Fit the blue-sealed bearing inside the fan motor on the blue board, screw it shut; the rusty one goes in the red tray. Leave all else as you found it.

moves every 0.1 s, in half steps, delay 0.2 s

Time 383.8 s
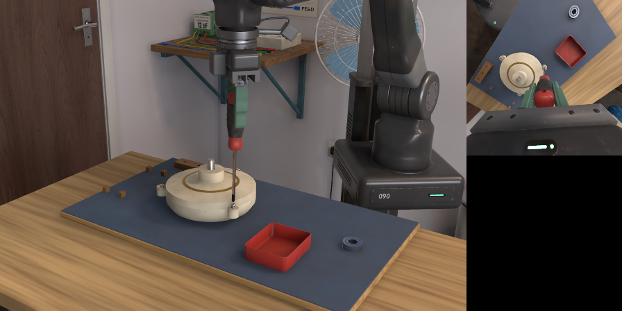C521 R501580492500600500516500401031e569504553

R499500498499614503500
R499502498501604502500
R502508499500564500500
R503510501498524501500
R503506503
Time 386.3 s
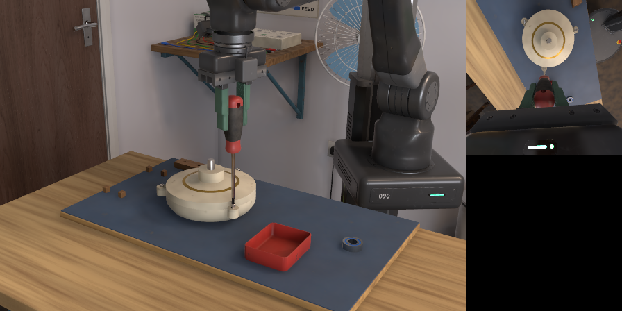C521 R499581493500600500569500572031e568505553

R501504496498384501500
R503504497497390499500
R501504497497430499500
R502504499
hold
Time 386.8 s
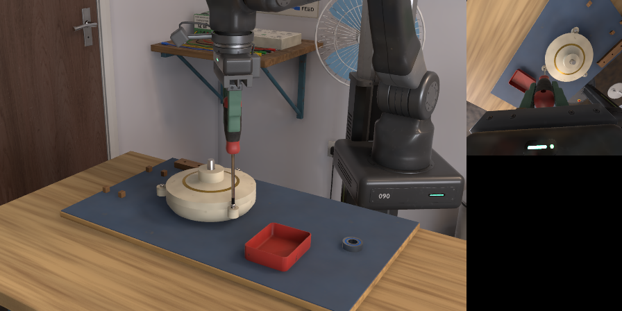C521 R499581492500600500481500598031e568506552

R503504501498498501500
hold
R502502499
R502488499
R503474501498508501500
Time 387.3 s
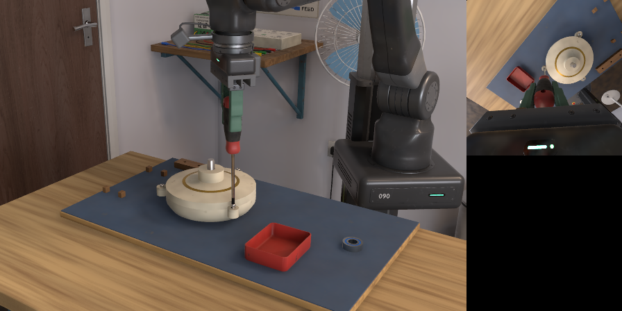C521 R499581492500600500471500596031e568506552

R501460504498548501500
R497454510500592500500
R490462514500612500500
R485474516500614500500
R481486519500614500500
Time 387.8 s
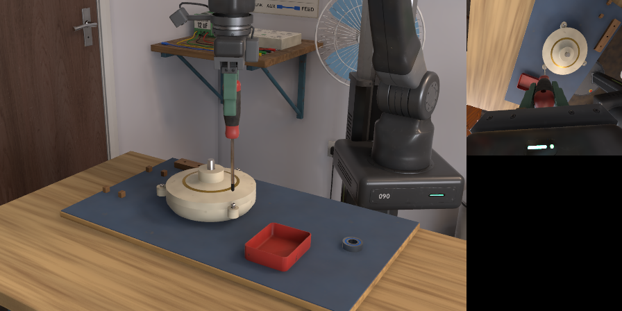C521 R498573492500600500517500599031e568505553

R480492522501616502500
R478494523501616502500
R477494523500616500500
R478496521500616500500
R477496519501614502500
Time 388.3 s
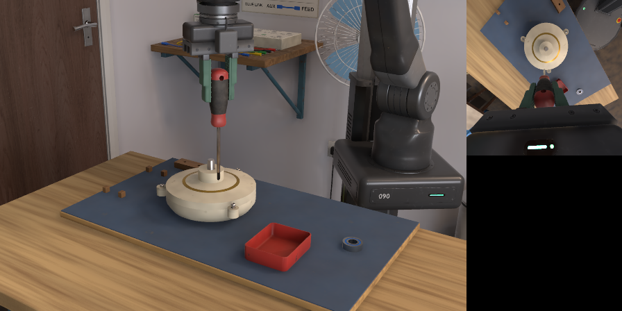C521 R493570497500600500592500540031e566505555

R477496519501614502500
R477496519498616501500
R478496516498616501500
R476496517500616500500
R476496515500614500500
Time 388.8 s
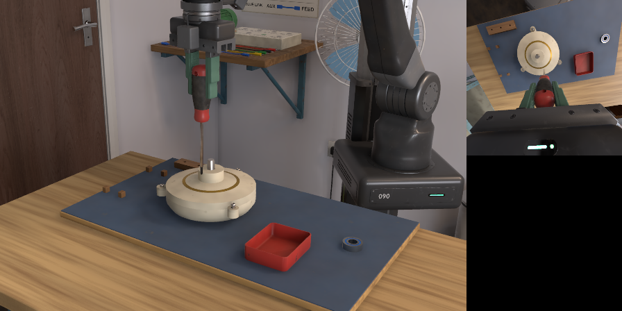C521 R486570502500600500578500437031e562506556

R475496513499614503500
R473496514501616502500
R471494515500616500500
R471496515498616501500
R472496516499616503500
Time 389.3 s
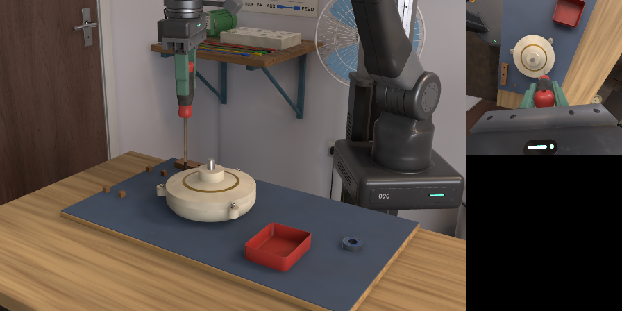C521 R478569506501600500469501405031e557509555

R470496517501614502500
R470496517501614502500
R468496518499616503500
R471498519498614501500
R477512519500602500500
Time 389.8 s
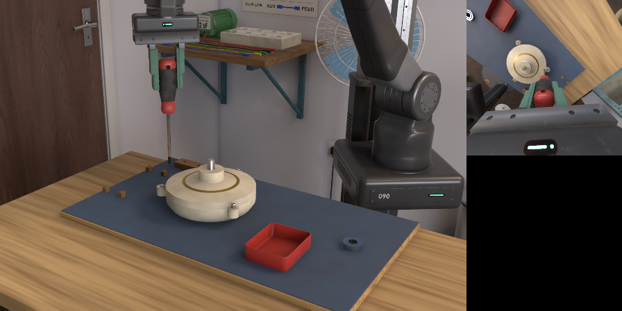C521 R469569510500600500401500484031e551513555

R485526516501584502500
R496524512501548502500
R503514508500516500500
R504510505
R503508503
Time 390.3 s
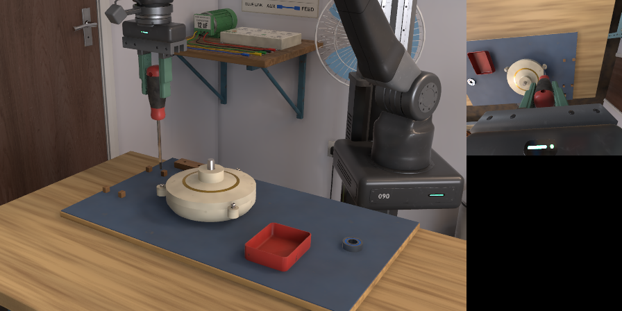C521 R464573514500600500416500554031e547515556

hold
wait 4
R503498503
hold
hold
R501498504500502500500
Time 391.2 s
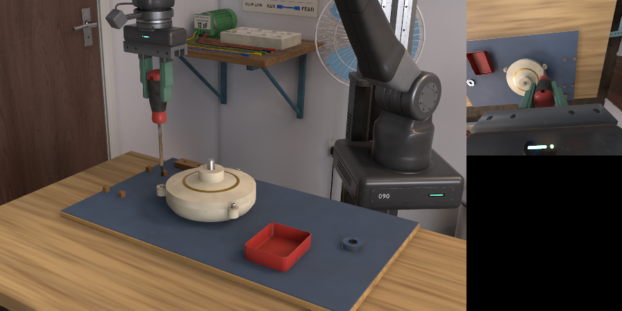C521 R465575514500600500416500554031e547515556

hold
R501500502
R501514502
R501528502
R501528504
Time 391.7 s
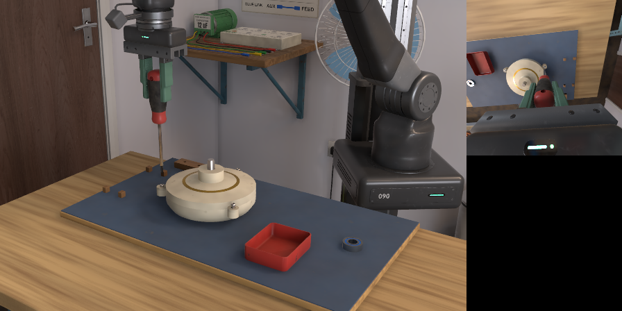C521 R464576514500600500416500555031e547515556

R503518503
R503512501
R503510501
R503506501
hold
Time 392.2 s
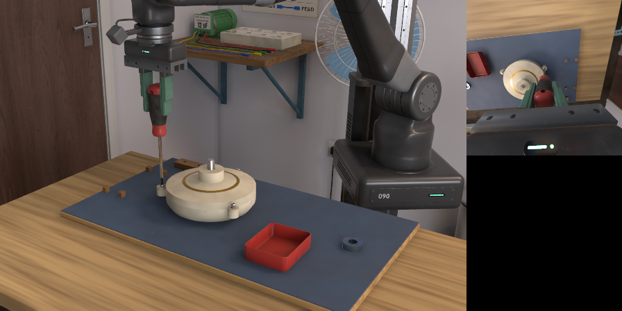C521 R464582514500600500416500555031e547515556

R501502502500500500500
hold
R503502501500492500500
R504502501500452500500
R506502500500410500500
R507502502500390500500
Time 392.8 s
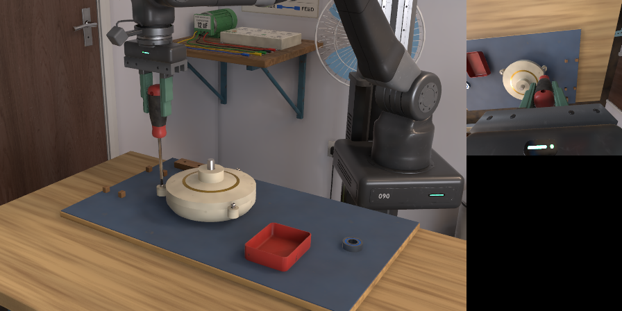C521 R464582514500600500415500553031e547515556

R507502502500386500500
R507502502501386497500
R508502504501386497500
R508502505502386499500
R506502506502386499500
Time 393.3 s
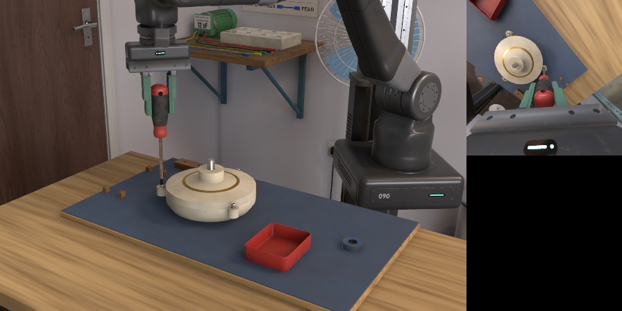C521 R465582514500600500408500460031e548514557

R505502507501386497500
R505502509501386497500
R505502509502386499500
R503502508502386499500
R501502508503388497500
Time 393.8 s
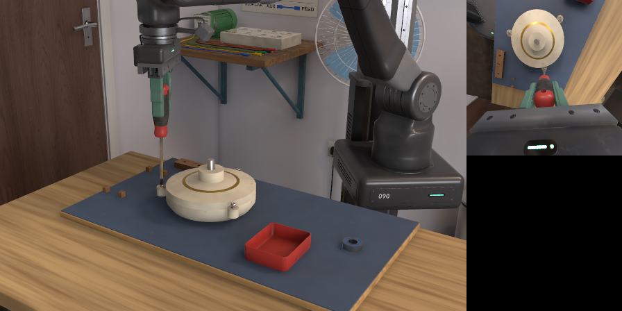C521 R466582515500600499492499400031e549513558

R498502507503388497500
R498502507504386499500
R498502507502386499500
R498502505502386499500
R497502503502386499500
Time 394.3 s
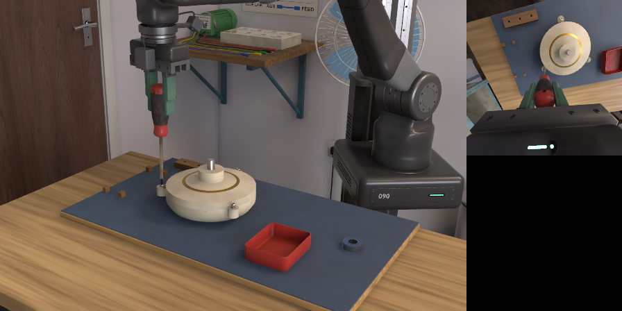C521 R466582516500600499583500445031e548513558

R497502503503386501500
R496502501503386501500
R498502501503386501500
R497502499503394501500
R500494500503434501500
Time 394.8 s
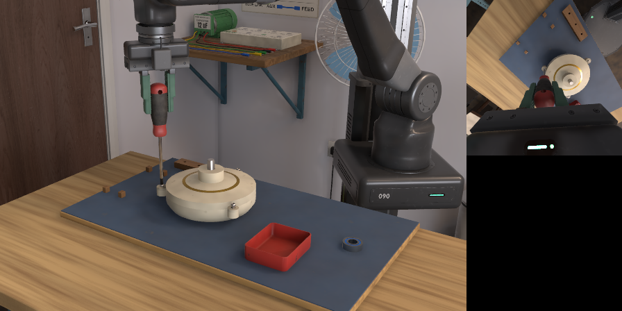C521 R464582517500600499588500547031e547514558

R501486502502484499500
R502484506501544502500
R506492506501590502500
R508496505500608500500
R508498504500612500500
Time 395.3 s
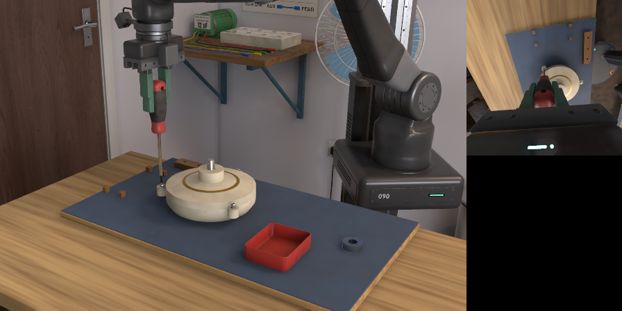C521 R464580516500600500567500574031e547514557

R507498502500612500500
R507498502500612500500
R507498502500612500500
R508498499501612502500
R508498497501612502500
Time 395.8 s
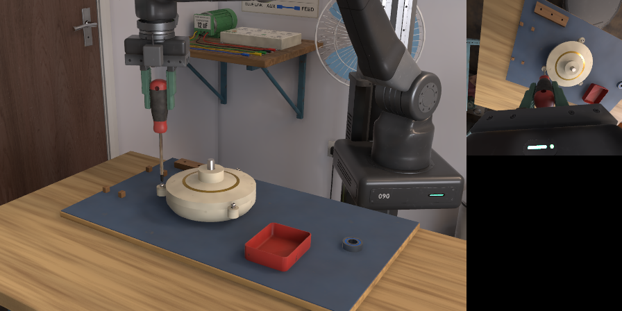C521 R465580517500600500598500479031e548514558

R505496496498614501500
R503496497498614501500
R503498497500612500500
R503498497501612502500
R501498496501612502500
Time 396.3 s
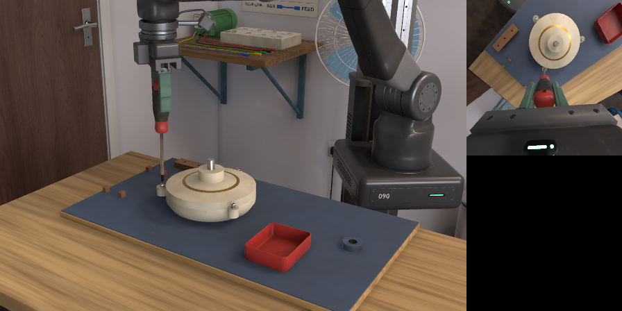C521 R466580516500600500528500404031e549513558

R501498496498612501500
R499498498498612501500
R497498499501614502500
R497498499501614502500
R497498499499612503500
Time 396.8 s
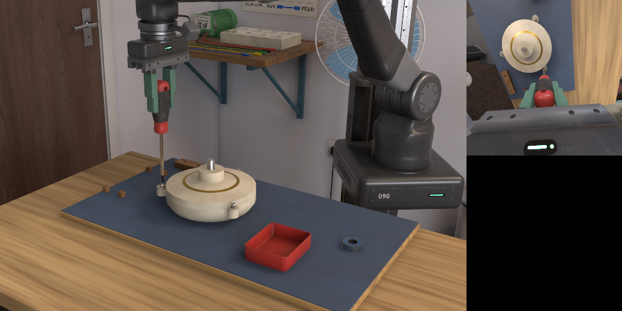C521 R466580514501600500430500429031e548514557

R496498501498612501500
R497500503500612500500
R497504503500606500500
R499508503501566502500
R501510502501522502500
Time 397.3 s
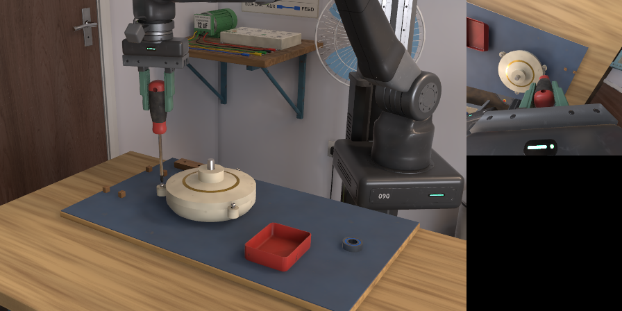C521 R465581514500600500404501527031e547515556

R503506501
hold
R503502503500500500500
hold
R503502501500492500500
